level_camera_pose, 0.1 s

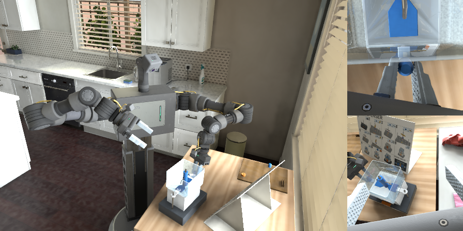R -94 526 900, 81 57 -11, -13 0 -99, 110. L 156 849 1093, -21 96 -17, -61 1 79, 20. Base. Camera 1016, 2 42 91, 100 -4 0
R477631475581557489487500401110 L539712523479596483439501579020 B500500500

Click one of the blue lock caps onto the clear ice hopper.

R477632475 L539712523479596484439500579000
